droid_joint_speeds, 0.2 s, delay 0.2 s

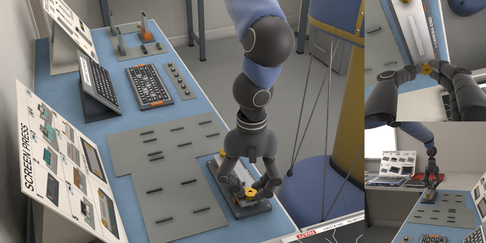R joints 98 -13 -111 65 -72 17 21, 792 300 54, 0 0 -100, -84 54 0, 16, tips 0 -20 175, 15 17 176, -15 21 177. Torso joints 681. Camera 1212 802 703, -38 -73 -57, -86 50 -7

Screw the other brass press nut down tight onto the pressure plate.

[0.00, 0.00, 0.00, 0.00, 0.00, 0.00, 0.00, 0.99, 0.000, -0.062, 0.035, 0.000, 0.045, 0.023, 0.000, 0.060, 0.028, 0.000]
